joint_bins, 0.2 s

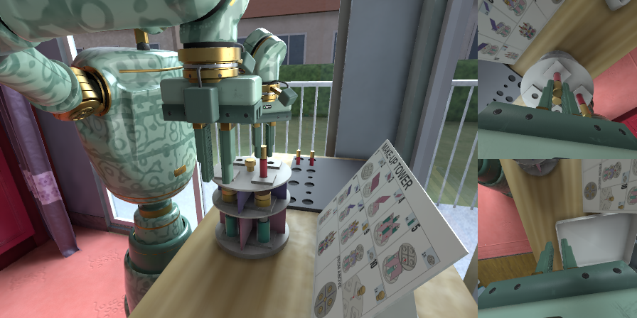R joints 129 48 -115 81 -107 114 -112, 532 -339 330, -1 0 -100, 97 23 -1, 17. L joints 112 -8 -97 63 141 -108 -124, 493 -88 269, 0 0 -100, -74 -67 0, 16. Torso joints 322. Base. Camera 704 -593 469, -45 82 -37, 88 47 -4

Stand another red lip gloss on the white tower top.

128 128 128 128 128 128 128 39 126 128 128 129 125 130 128 31 128 128 128 128
